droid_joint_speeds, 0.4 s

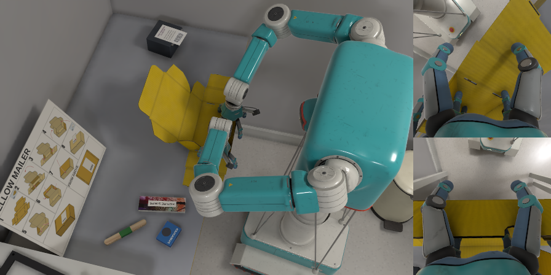R joints 68 29 -88 95 68 -71 30, 400 -79 811, 4 1 -100, 59 81 4, 122, tips 0 -68 123, 68 0 123, 0 68 124, -68 0 123. L joints 68 32 -87 98 69 -74 -6, 388 94 820, 1 1 -100, -2 100 1, 125, tips 0 68 123, 68 0 123, 0 -70 123, -68 0 123. Torso joints 495. Base. Camera 168 848 2283, 17 -49 -86, -93 -36 2

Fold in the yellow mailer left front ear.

[0.00, 0.00, 0.00, 0.00, 0.00, 0.00, 0.00, 0.15, 0.000, 0.000, 0.000, 0.000, 0.000, 0.000, 0.000, 0.000, 0.000, 0.000, 0.000, 0.000, -0.09, 0.29, 0.01, 0.26, -0.06, -0.05, 0.32, 0.02, 0.000, 0.000, 0.000, 0.000, 0.000, 0.000, 0.000, 0.003, 0.000, 0.000, 0.000, 0.000, 0.000, 0.000, 0.000, 0.000]
